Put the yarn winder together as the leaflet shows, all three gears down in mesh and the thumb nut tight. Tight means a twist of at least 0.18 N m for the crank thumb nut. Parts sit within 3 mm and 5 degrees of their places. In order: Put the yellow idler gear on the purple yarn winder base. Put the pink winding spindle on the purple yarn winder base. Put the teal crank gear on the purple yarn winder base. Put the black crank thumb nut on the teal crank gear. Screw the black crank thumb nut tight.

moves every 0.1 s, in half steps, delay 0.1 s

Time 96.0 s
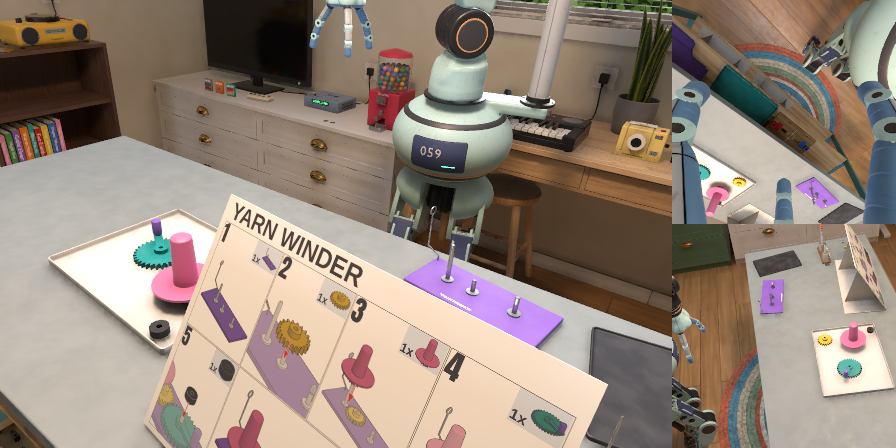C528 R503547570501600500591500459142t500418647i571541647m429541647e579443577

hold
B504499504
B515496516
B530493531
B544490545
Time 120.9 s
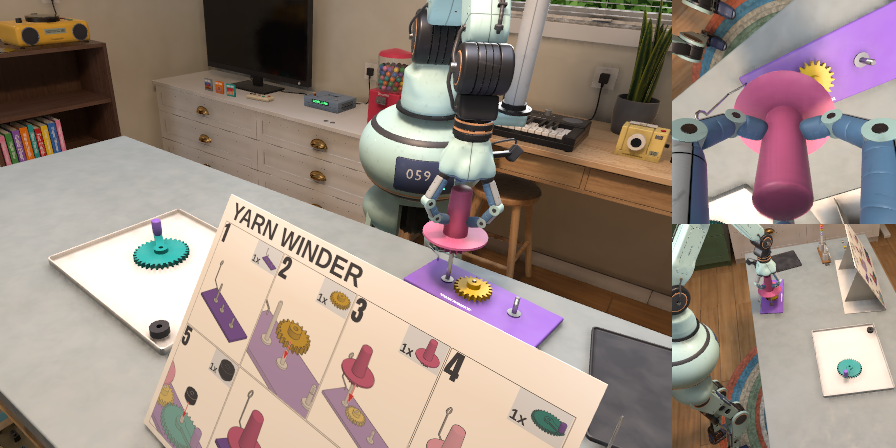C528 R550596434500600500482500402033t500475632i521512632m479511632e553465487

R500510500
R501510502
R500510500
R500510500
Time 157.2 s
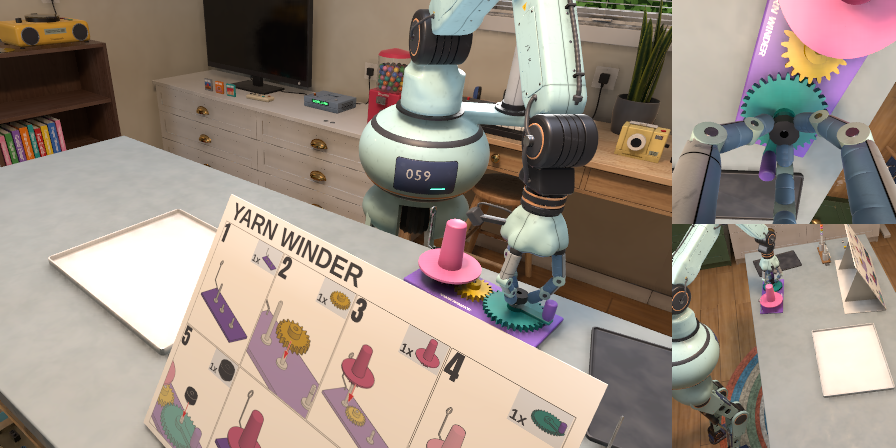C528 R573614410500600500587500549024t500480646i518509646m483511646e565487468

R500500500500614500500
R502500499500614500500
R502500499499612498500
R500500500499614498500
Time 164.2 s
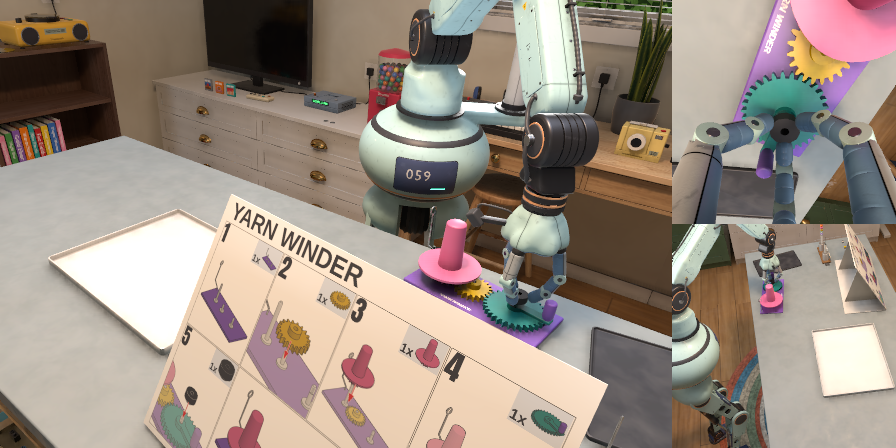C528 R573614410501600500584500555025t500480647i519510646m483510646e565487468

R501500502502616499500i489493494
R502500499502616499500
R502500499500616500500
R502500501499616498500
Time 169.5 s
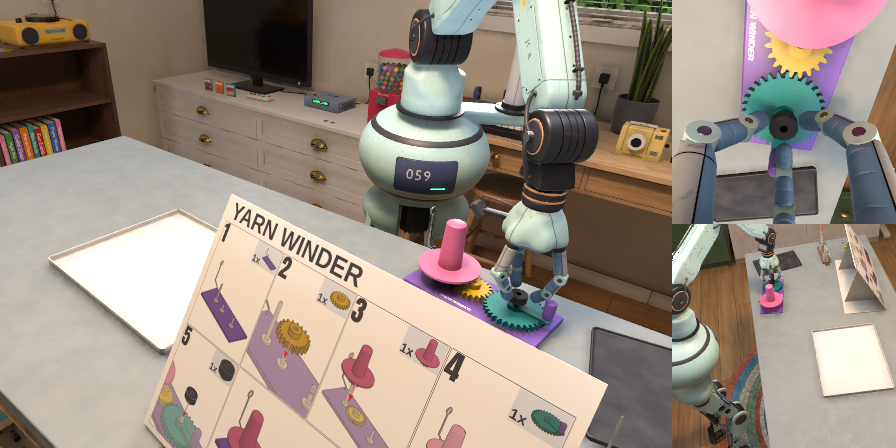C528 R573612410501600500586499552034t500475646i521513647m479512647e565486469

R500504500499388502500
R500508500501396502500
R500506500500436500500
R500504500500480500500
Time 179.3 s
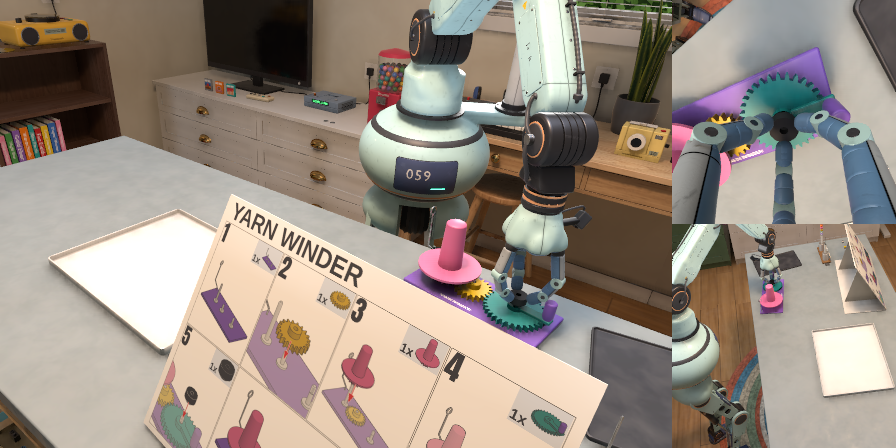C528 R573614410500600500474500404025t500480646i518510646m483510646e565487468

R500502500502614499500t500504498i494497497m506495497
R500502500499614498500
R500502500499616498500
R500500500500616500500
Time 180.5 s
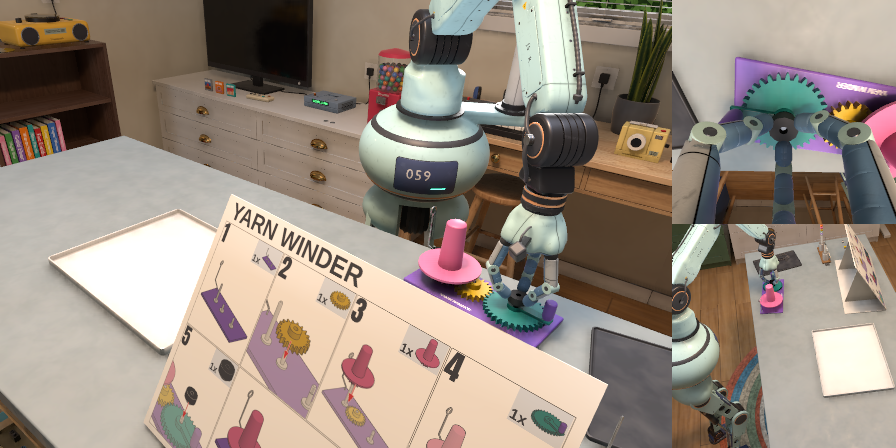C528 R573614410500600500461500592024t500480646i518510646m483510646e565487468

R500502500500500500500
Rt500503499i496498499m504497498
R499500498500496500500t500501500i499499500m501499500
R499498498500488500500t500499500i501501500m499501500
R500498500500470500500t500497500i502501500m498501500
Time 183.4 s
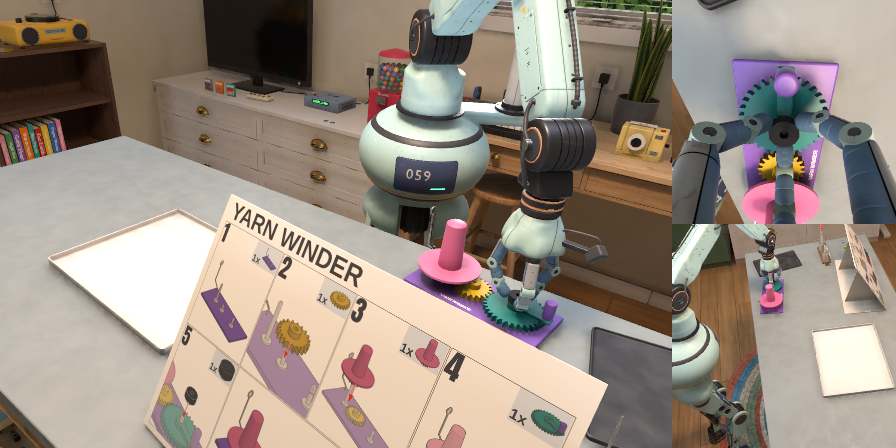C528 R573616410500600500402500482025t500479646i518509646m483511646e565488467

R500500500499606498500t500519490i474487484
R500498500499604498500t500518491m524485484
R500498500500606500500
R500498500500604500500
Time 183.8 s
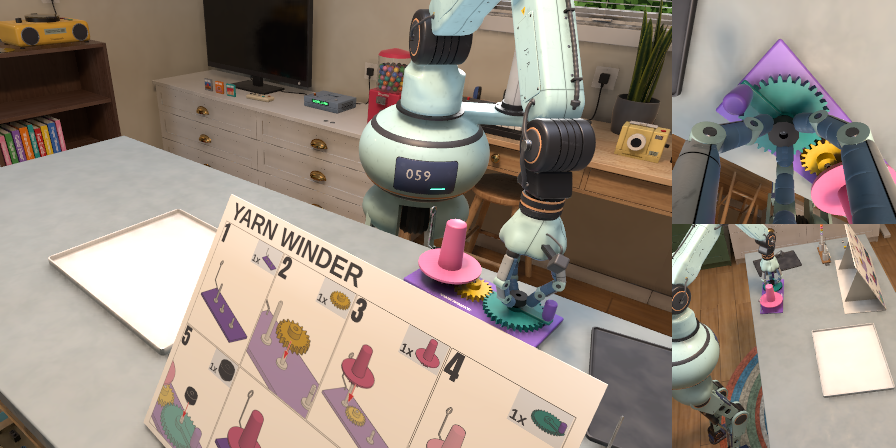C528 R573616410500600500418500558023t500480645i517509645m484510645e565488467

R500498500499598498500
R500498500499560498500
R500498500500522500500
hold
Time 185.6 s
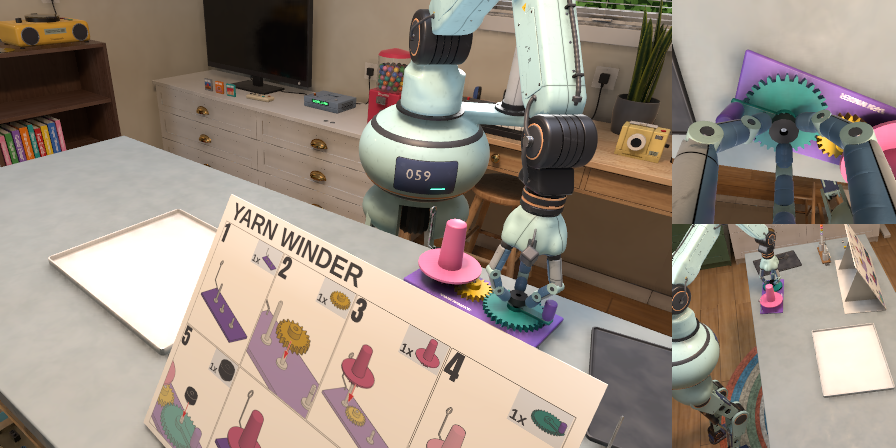C528 R573614410500600500437500578029t500477646i519511646m481512646e565487468

R500496500500406500500t500501500
R500498500501406502500t500499500i502501500m498501500
R500500500501404502500i502502501m497501501
R500500500500402500500t500498501i502502501
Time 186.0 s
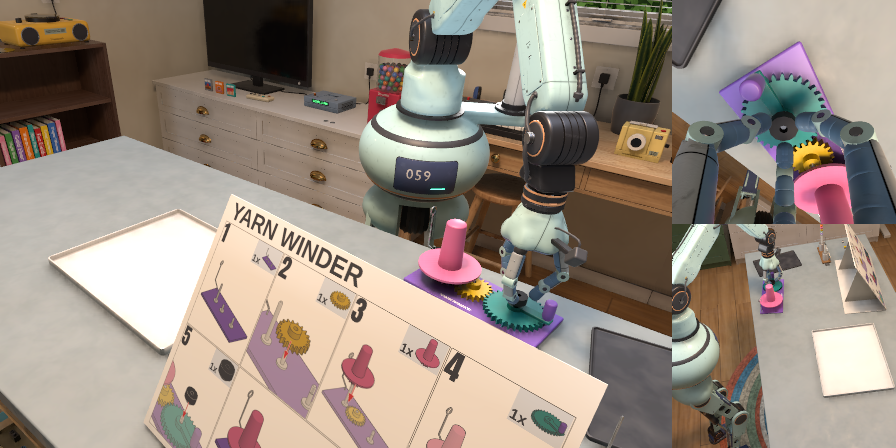C528 R573613410500600500402500518029t500477646i520510646m481512646e565486468

R500504500500404500500t500498501i502502501
R500506500500404500500
R500510500500404500500m499500500
R500510500500410500500
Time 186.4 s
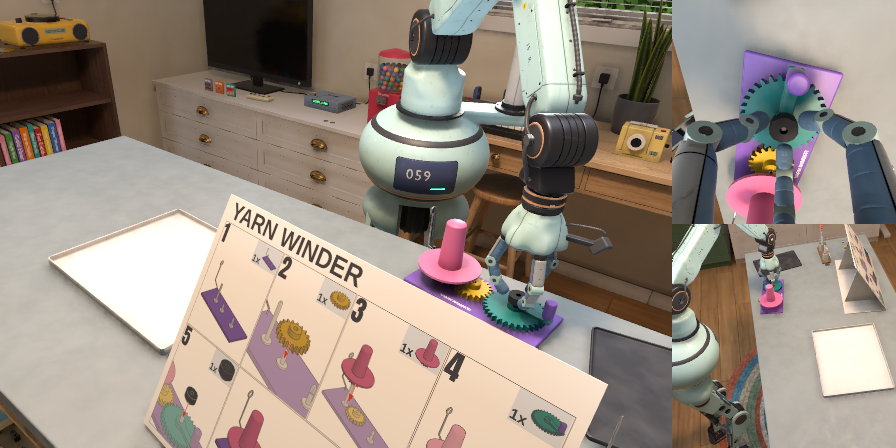C528 R573614410500600500415500447034t500475646i522512647m479512646e565487468

R500506500500446500500
R500502500500480500500
hold
hold
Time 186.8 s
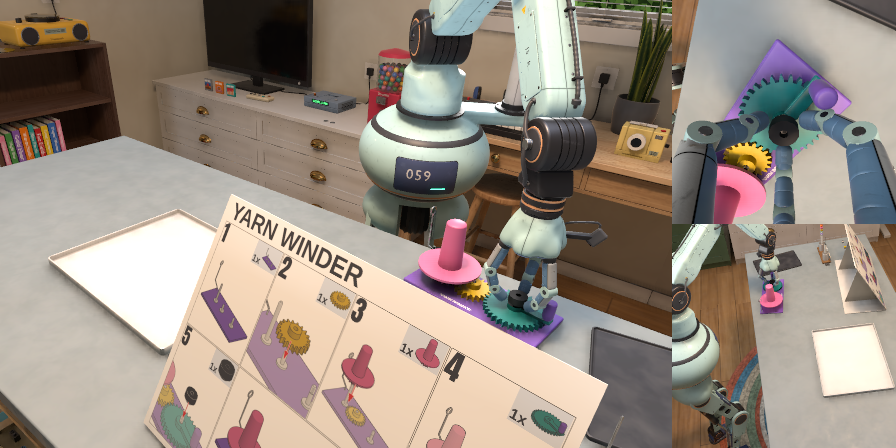C528 R573615410500600500438500422034t500475647i522512647m478512646e565488467

hold
hold
hold
R500502500
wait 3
R500500500500502500500t500505500i496498500m504498500
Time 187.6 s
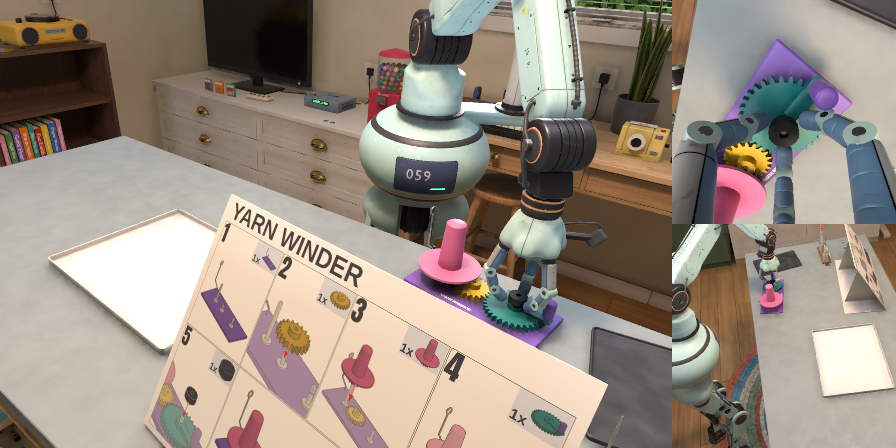C528 R573615410500600500438500422034t500475647i522512647m478513646e565488467

R500500500500504500500
R500500500500510500500t500505500i495497500m504498500
R500500500500518500500t500500499i495497500m504497500
R500500500500532500500t500504498i495497498m504497498
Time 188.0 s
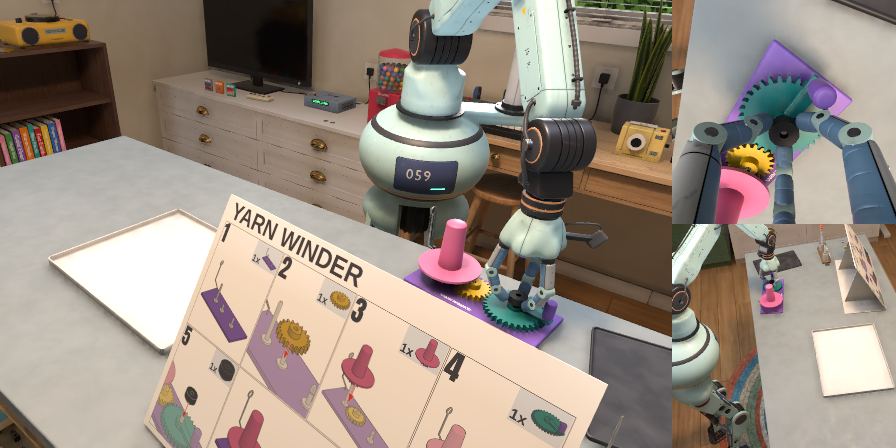C528 R573615410500600500433500426027t500479647i519511647m481511647e565488467

R500500500500546500500t500512494i485492492m514491492
R500500500500552500500t500520491i477488485m523486486
R500500500500552500500t500522489i474486482m525485483
R500498500500552500500
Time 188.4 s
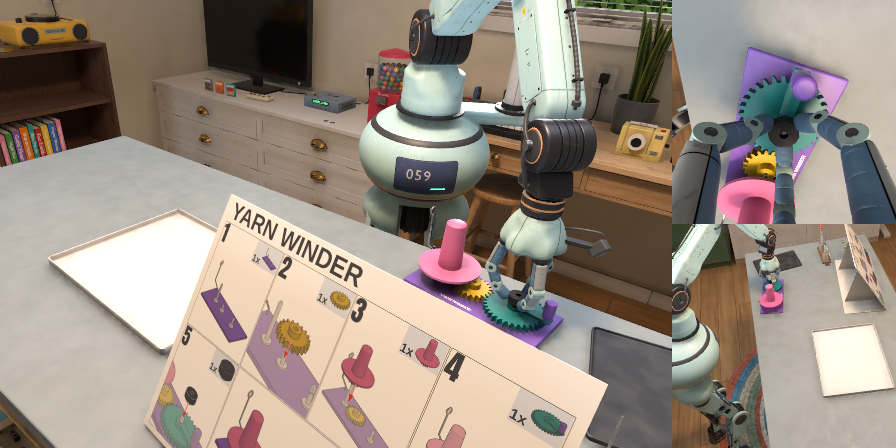C528 R573616410500600500412500452023t500480646i517509646m483510646e565488467

R500498500500552500500i475486484m524485484
R500498500500552500500t500520490
R500498500500552500500
R500498500500552500500
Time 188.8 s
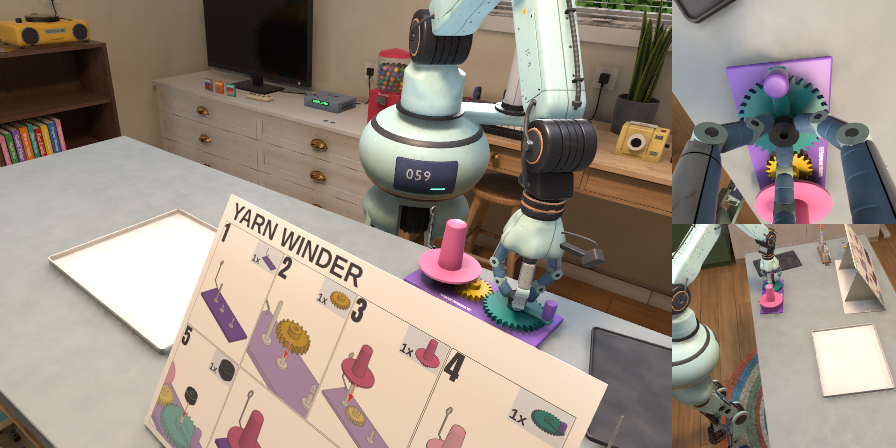C528 R573616410500600500400500490023t500481646i517509646m483510646e565488467

R500498500500552500500
R500498500500552500500
R500498500500552500500
R500498500500552500500
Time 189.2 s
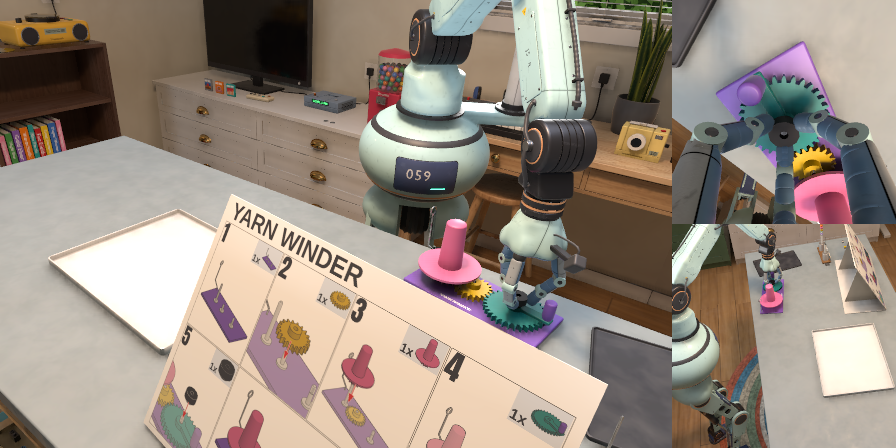C528 R573616410500600500404500530023t500481646i517509646m484511646e565488467

R500498500500554500500i474488484m523483484
R500498500500552500500
R500498500500550500500
R500498500500538500500i472491484m521480484
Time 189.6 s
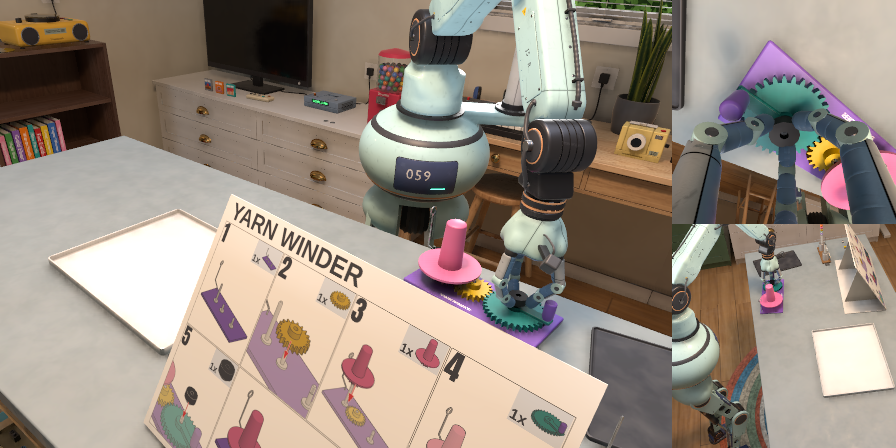C528 R573616410500600500423500564023t500481646i518506646m485513646e565488467

R500498500500526500500i472493484m520477484
R500498500500520500500
R501498502500518500500i471495484m519475484
R501498502500518500500
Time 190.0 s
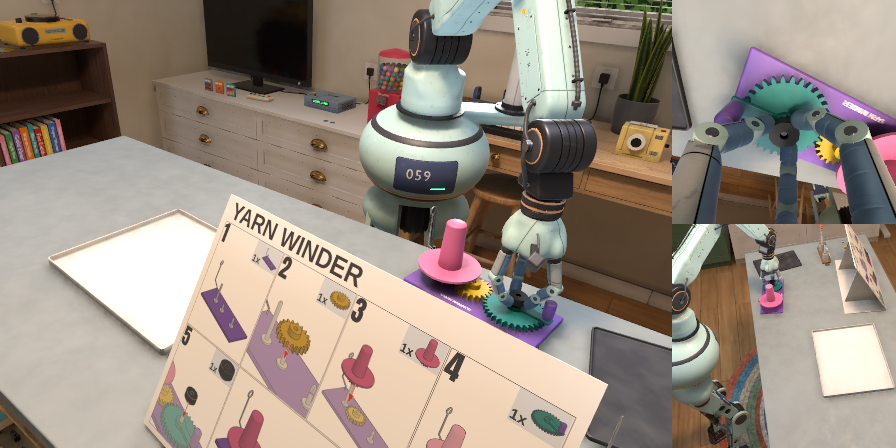C528 R573616410500600500437500578023t500481646i519505646m486514646e565488467

R500498500500518500500i470496483m518474483
R500498500500518500500
R500500500500496500500i469497483m519474483
hold
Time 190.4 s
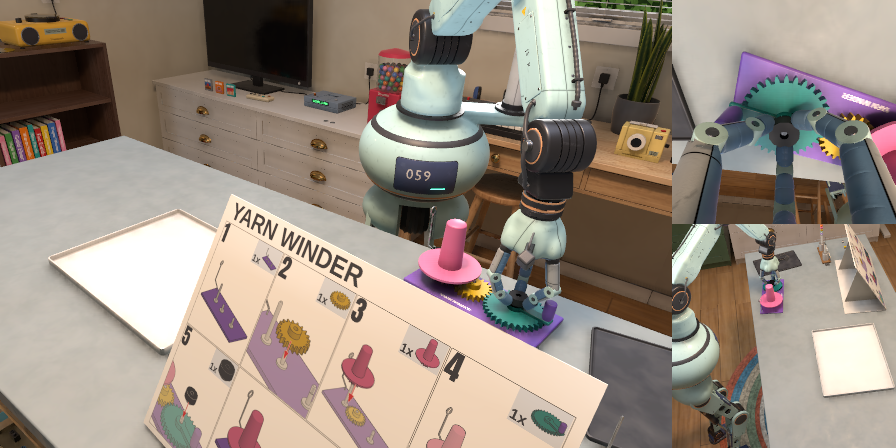C528 R573616410500600500446500584023t500481646i519506646m483510646e565488467

Rm521479483
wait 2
R501498502t500513494i480494490m516488490
Rt500503499i495499498m504496498
R501496502t500498500i501501500m499501500
R501492502t500496500i502503500m497501500
R500480500t500494500i505505500m494503500
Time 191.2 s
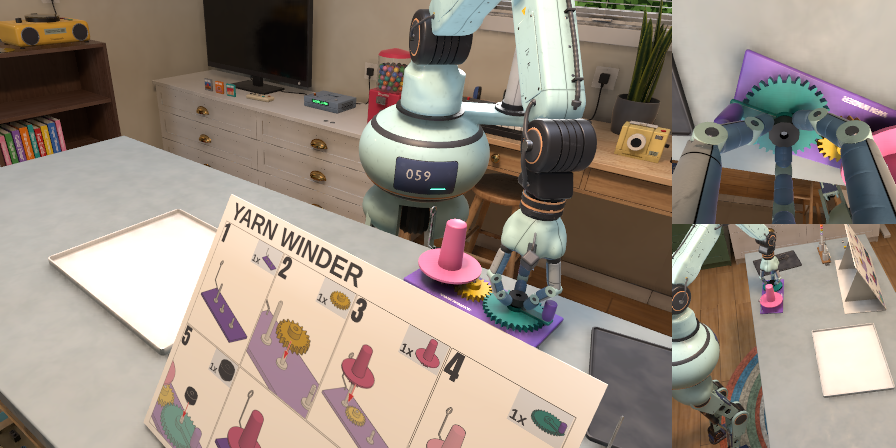C528 R573615410500600500442500581026t500480646i520507646m481510646e565488467

R500464500t500481500i516512500m484510500
R500446500t500483500i514511500m486509500
R501426502t500488500i510508500
R500410508t500497500
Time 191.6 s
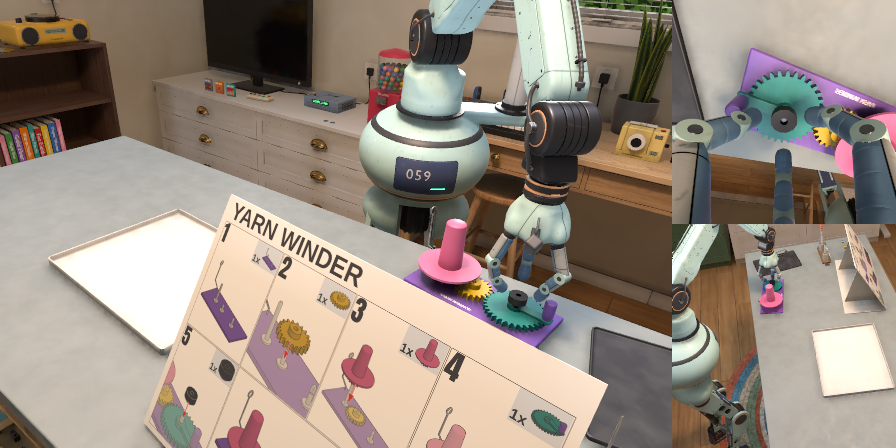C528 R573608410500600500442500582055t500464646i531517647m470517646e565483470

R499396517m499501500
R495398535
R493410550
R492430560
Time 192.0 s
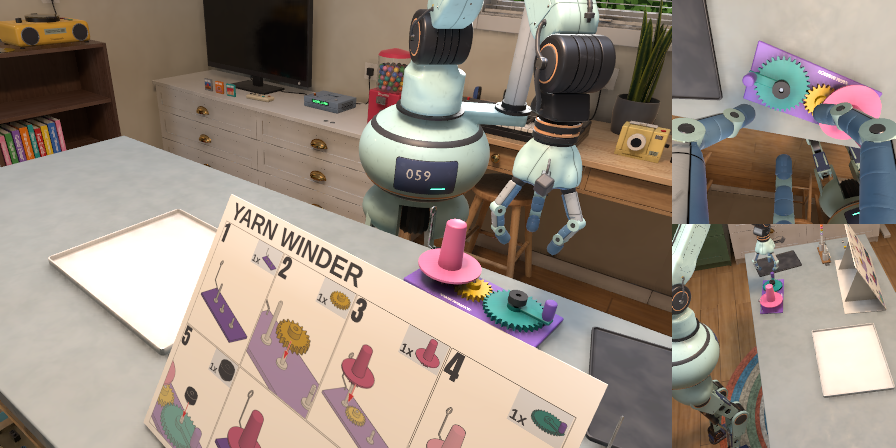C528 R573587414500600500442500582063t500461646i534520646m466520646e563470482

R493452564
R494472554
R495484541
R498494521
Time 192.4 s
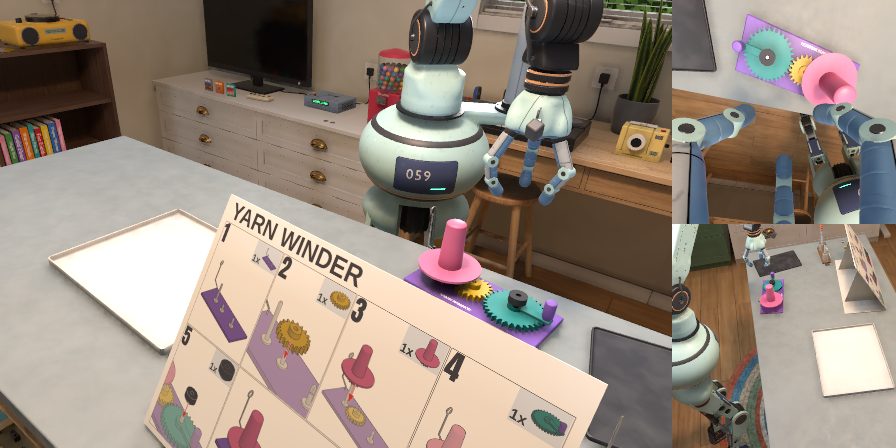C528 R571575427500600499442501582063t500461646i534520646m466520646e562459495

hold
hold
hold
hold
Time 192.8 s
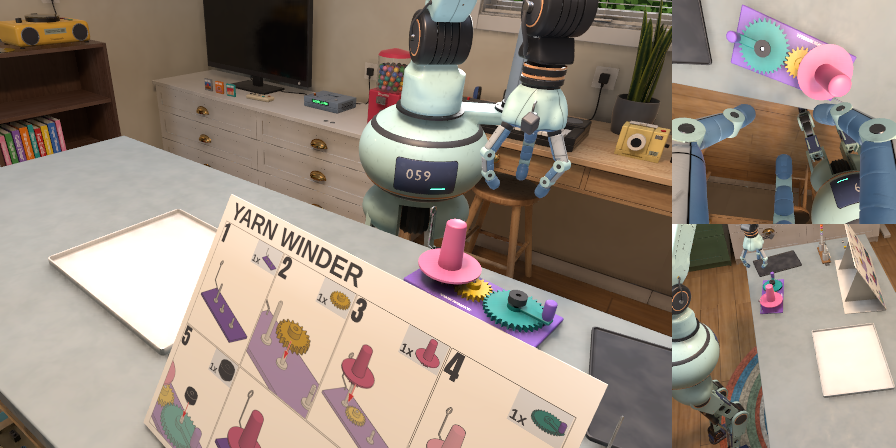C528 R571574430500600500442500582063t500461646i534520646m466520646e561457497

hold
hold
hold
hold
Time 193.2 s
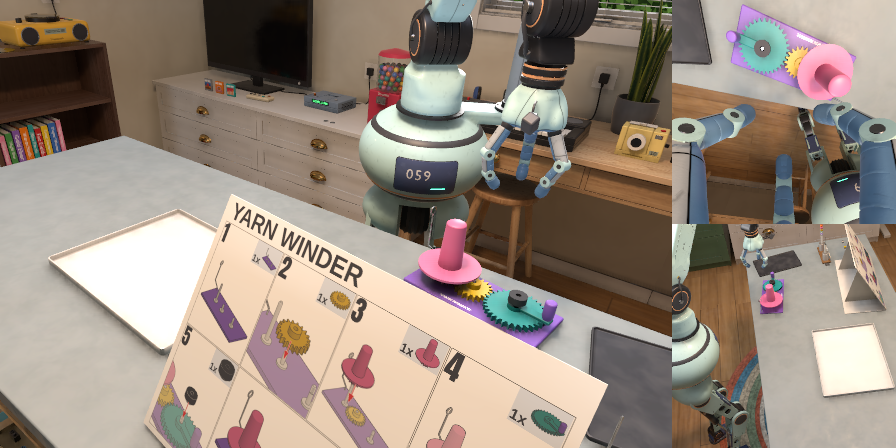C528 R571574430500600500442500582063t500461646i534520646m466520646e561458497

hold
hold
hold
hold
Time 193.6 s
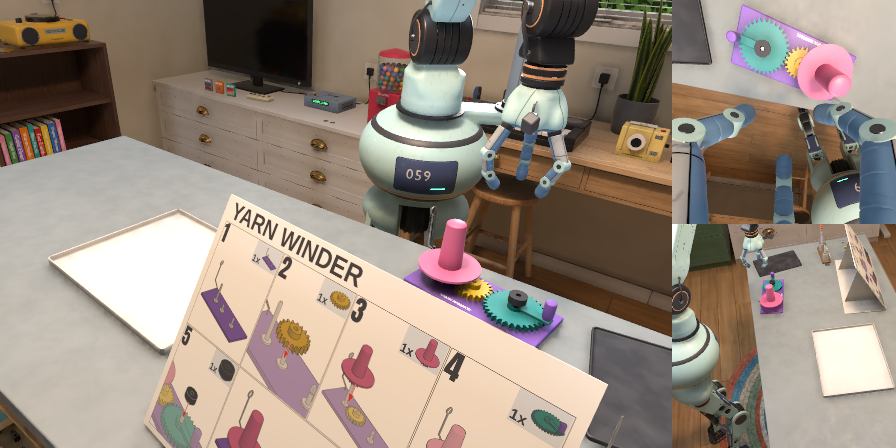C528 R571574430500600500442500582063t500461646i534520646m466520646e561458497

done
